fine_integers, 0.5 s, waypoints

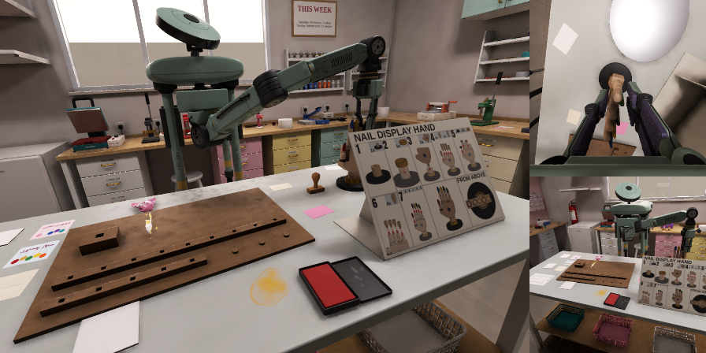R 547 524 234, 0 0 -100, 93 38 0, 30. Base. Camera 1282 -126 378, -89 31 -34, 34 94 -6
54661,52410,23419,17507,26048,13,3000,0,0,0

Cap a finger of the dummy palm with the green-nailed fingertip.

54301,51893,27770,17508,26047,15,8342,-1,-2,0
